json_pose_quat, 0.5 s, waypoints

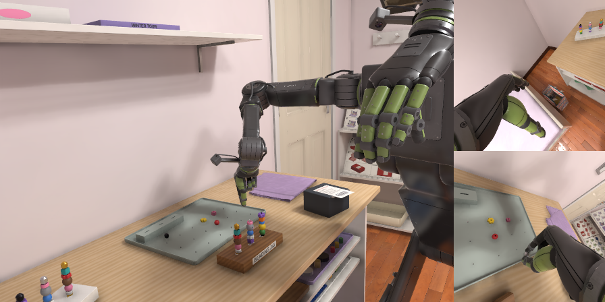R 332 -410 93, 0 0 -100, -40 -92 0, 2, tips 15 34 125, 16 58 127, 7 44 64, -10 41 57, -22 42 52. L 510 227 403, 0 0 -100, -100 0 0, 96, tips 15 12 123, 21 -106 124, 4 -106 125, -13 -107 122, -28 -104 102. Base. Camera 933 502 511, -51 -83 -22, -84 53 -7
{"right": {"position": [0.332, -0.410, 0.093], "rotation": [0.001, -0.979, 0.203, 0.001], "gripper": 0.002, "thumb": [0.015, 0.034, 0.125], "index": [0.016, 0.058, 0.127], "middle": [0.007, 0.044, 0.064], "ring": [-0.010, 0.041, 0.057], "little": [-0.022, 0.042, 0.052]}, "left": {"position": [0.510, 0.227, 0.403], "rotation": [0.000, 0.707, -0.707, -0.001], "gripper": 0.096, "thumb": [0.015, 0.012, 0.123], "index": [0.021, -0.106, 0.124], "middle": [0.004, -0.106, 0.125], "ring": [-0.013, -0.107, 0.122], "little": [-0.028, -0.104, 0.102]}, "base": [0.000, 0.000, 0.000]}

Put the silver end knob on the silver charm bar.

{"right": {"position": [0.391, -0.303, 0.135], "rotation": [0.000, -1.000, -0.015, -0.002], "gripper": 0.000, "thumb": [0.016, 0.045, 0.122], "index": [0.018, 0.048, 0.123], "ring": [-0.010, 0.042, 0.057]}, "left": {"position": [0.509, 0.228, 0.403], "rotation": [0.000, 0.707, -0.707, 0.000]}}
